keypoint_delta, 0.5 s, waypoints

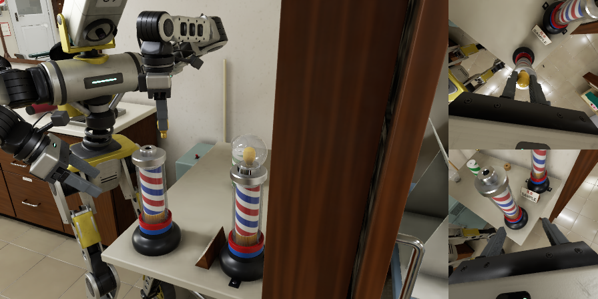R -277 362 627, 66 71 25, 37 -1 -93, 76. L -140 271 739, 1 100 0, 13 0 -99, 25. Base. Camera 1399, 0 42 91, 100 0 0

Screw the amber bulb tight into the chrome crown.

R500500500 L465512485518500513478500486 B500500500
